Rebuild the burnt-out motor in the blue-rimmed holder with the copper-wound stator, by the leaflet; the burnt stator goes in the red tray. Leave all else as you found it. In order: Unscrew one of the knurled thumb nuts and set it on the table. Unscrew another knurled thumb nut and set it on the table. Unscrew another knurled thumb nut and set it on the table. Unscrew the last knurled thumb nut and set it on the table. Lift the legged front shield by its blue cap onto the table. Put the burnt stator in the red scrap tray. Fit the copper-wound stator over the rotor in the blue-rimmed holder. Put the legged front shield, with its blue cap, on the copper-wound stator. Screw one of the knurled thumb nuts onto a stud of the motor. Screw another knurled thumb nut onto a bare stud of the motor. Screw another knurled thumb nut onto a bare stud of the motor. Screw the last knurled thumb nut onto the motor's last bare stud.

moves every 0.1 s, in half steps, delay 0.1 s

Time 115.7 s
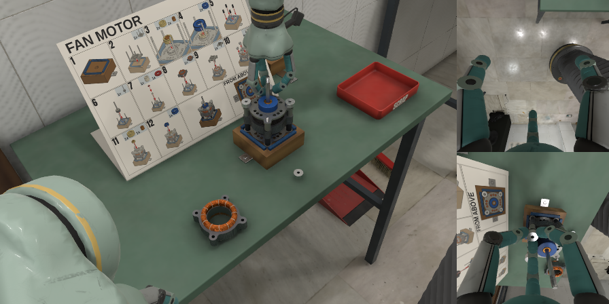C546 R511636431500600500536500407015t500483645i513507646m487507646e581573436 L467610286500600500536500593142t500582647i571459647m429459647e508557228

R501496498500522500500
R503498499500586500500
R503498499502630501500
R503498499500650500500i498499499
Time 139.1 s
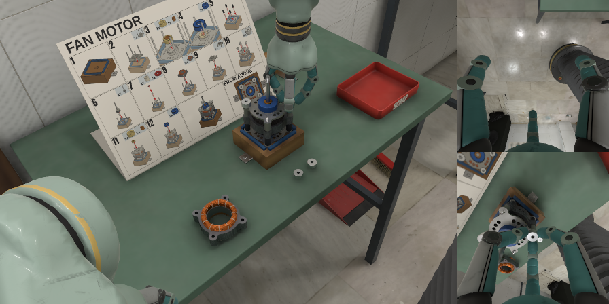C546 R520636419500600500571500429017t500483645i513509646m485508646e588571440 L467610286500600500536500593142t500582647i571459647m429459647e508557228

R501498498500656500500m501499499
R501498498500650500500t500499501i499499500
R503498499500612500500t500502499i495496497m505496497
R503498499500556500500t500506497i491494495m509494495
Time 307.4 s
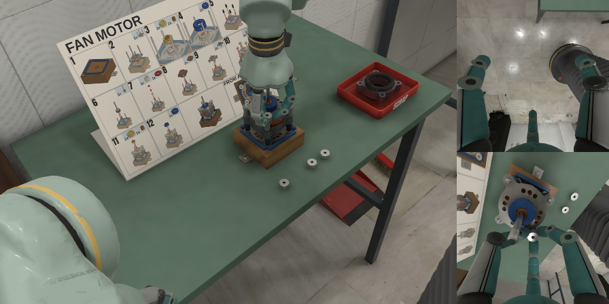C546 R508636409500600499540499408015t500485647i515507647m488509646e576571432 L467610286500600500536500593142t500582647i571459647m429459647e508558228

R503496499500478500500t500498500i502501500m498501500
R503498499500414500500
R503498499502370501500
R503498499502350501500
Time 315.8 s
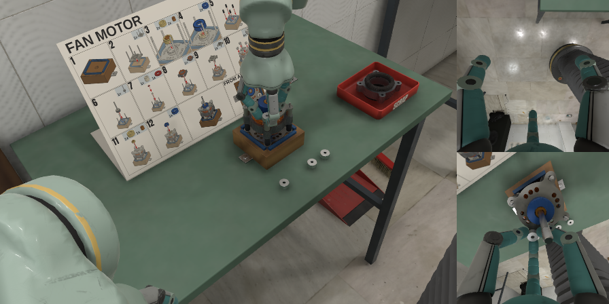C546 R508636409500600500584500446015t500484646i514508646m488509645e575569431 L467610286500600500536500593142t500582647i571459647m429459647e508558228

R503496499500652500500t500505498i492497496m505495497
R503496499500612500500t500502499i497499499m502499499
R503496499500556500500t500499500i501500500m500501500
R503496499500478500500
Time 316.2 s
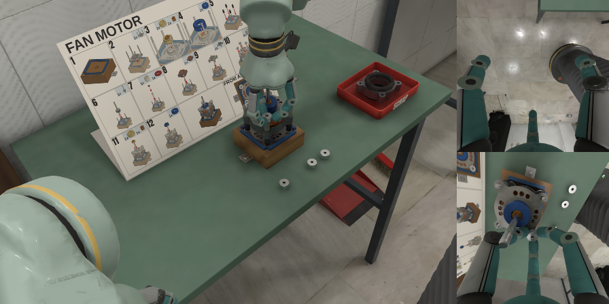C546 R508636409500600500536500407016t500483646i514508646m488509645e576571432 L467610286500600500536500593142t500582647i571459647m429459647e508558228

R503496499500414500500m500499500
R503498499500370500500t500501500i499500500
R503498499500350500500
R503498499500342500500m502500499
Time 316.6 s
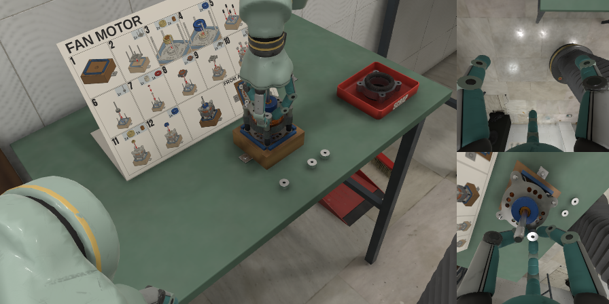C546 R508636409500600500571500430018t500482646i515508646m486509646e576570432 L467610286500600500536500593142t500582647i571459647m429459647e508558228

R503496499501348503500t500499500i497499500m498500500
R503498499499388502500t500502499i497498498m501498499
R503498499500444500500t500506498i492495496m506495497
R503498499500522500500t500509496i489493493m511493494
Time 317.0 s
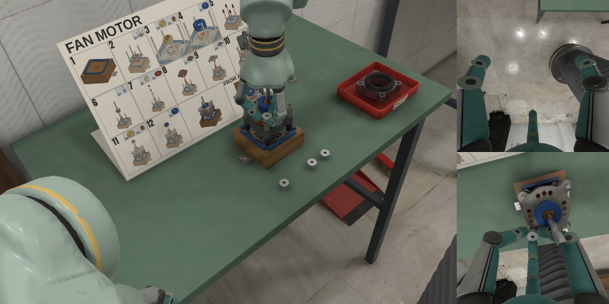C546 R509636409500600499600500497017t500483646i513509646m486508645e576568431 L467610286500600500536500593142t500582647i571459647m429459647e508558228

R501496498500588500500t500506498i494495497m507497497
R503496499500630500500t500505498e494510498
R503496499500650500500
R503498499500658500500t500506497i491495495m507495496
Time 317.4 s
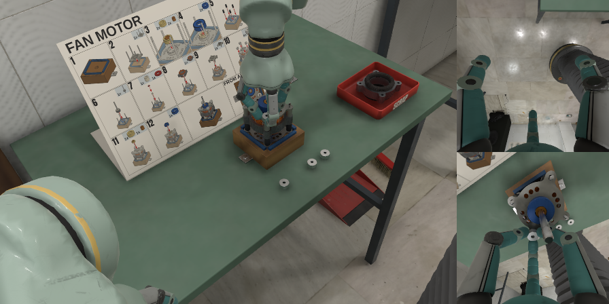C546 R508636409500600500584500446015t500484646i513508646m487508645e576569431 L467610286500600500536500593142t500582647i571459647m429459647e508558228

R503498499500652500500t500505498i493496496m506496497
R504498500500612500500t500502499i498499499m502499499
R504496500500556500500t500499500i501500500m499501500
R504498500500478500500
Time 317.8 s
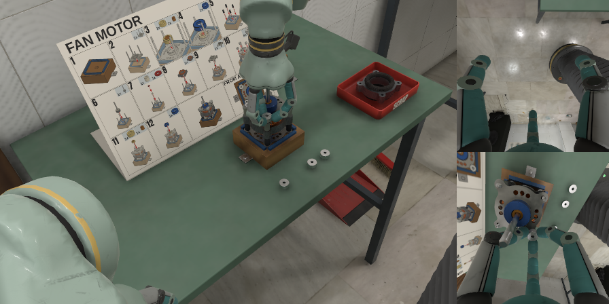C546 R508636409499600500536500407016t500483646i514508646m487508645e576571432 L467610286500600500536500593142t500582647i571459647m429459647e508558228

R503498499500414500500
R503498499500370500500
R503496499500350500500
R503496499500342500500m501500500
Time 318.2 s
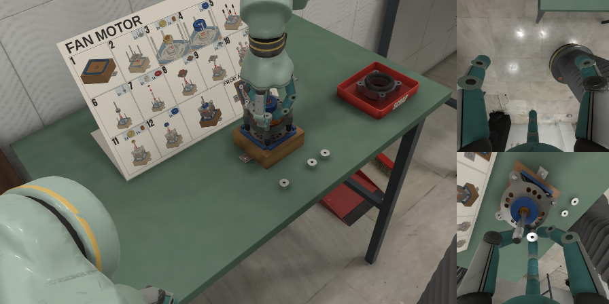C546 R509636409500600499578500438018t500482646i514509646m486509645e576569432 L467610286500600500536500593142t500582647i571459647m429459647e508558228

R503496499500348500500t500499500i501500500m501499501
R503498499500388500500t500501500i499499500
R503498499501444503500t500505498i494496497m505497497
R501496498499522502500t500509496i489494494m509495494
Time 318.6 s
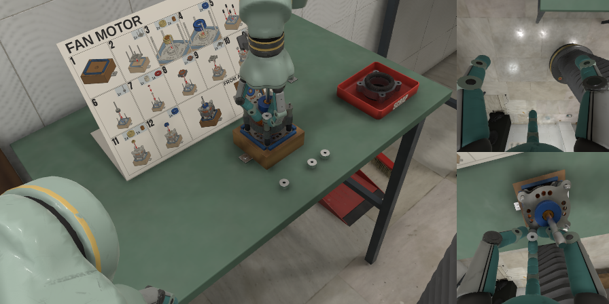C546 R509636409500600500600500497017t500482646i514509646m486508646e575568431 L467610286500600500536500593142t500582647i571459647m429459647e508558228

R503496499500588500500t500507497i491494495m507496495
R501496498500630500500
R503496499500650500500m506495497
R503496499500656500500t500507497i490494495m507494496
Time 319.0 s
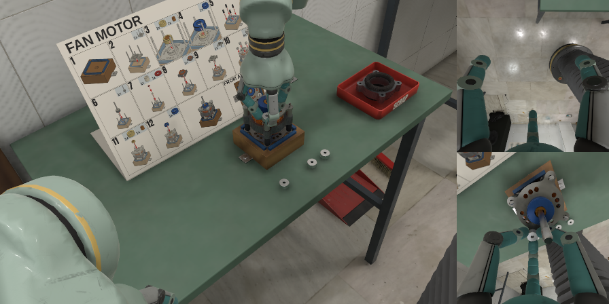C546 R508637409500600500590500455014t500484645i513508645m488508645e576568431 L467610286500600500536500593142t500582647i571459647m429459647e508558228

R503496499500652500500t500505498i492495496m505495497
R502496501500612500500t500502499i498499499m502499499
R503496499500556500500t500501500i501500500m500501500
R503496499500478500500t500501500i500500499
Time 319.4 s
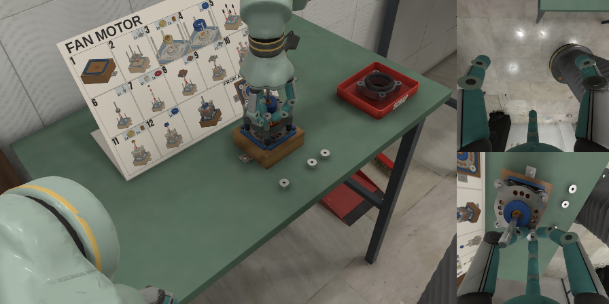C546 R508636409500600500536500407015t500483646i513508646m487508645e576571432 L467610286500600500536500593142t500582647i571459647m429459647e508558228

R503496499500414500500t500501500i499500500
R503498499500370500500m501499499
R503498499500350500500t500501499i499499500
R503498499500342500500i499498499m502499499
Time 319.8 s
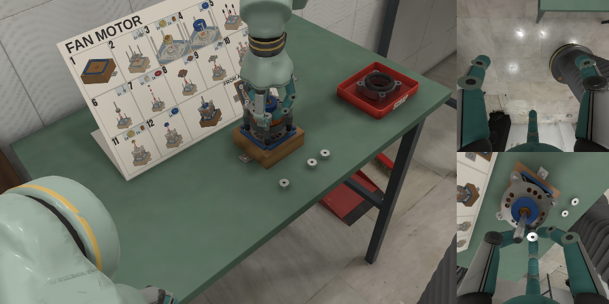C546 R508636409500600500571500430017t500483646i514509646m486509645e576570432 L467610286500600500536500593142t500582647i571459647m429459647e508558228

R503498499500348500500t500501500i500499500m499500501
R503498499500388500500t500504499i495496498m503497499
R503498499500444500500t500508497i491494495m508495496
R503496499499522502500t500509496i489494494m511495494
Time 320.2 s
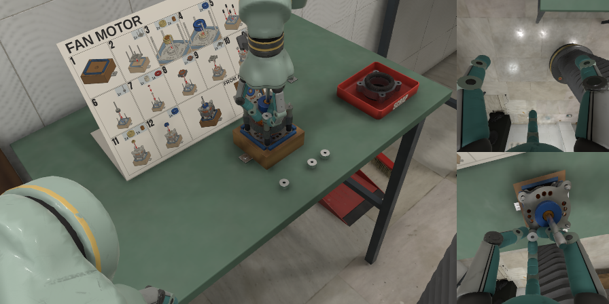C546 R508636409500600500600500499015t500484646i513508646m486507645e575568431 L467610286500600500536500593142t500582647i571459647m429459647e508558228

R503496499499588502500t500505498i494496497m507498497
R503496499500630500500
R503496499500650500500
R503496499500650500500t500506497i492496496m507496496e492510497
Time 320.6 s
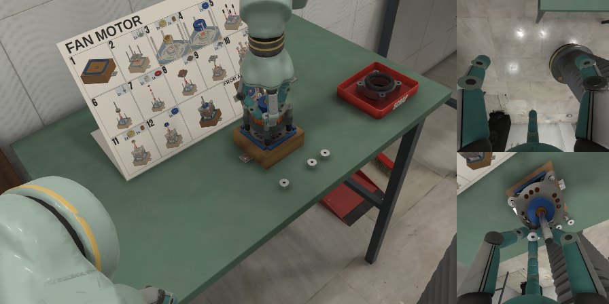C546 R508636409500600499590500456015t500484646i513508646m487508645e576569431 L467610286500600500536500593142t500582647i571459647m429459647e508558228

R503496499500638500500t500507496i491495495m508495495
R503496499500598500500t500508496i489495494m510495495
R503496499500556500500
Rt500506498i491496496m508496497
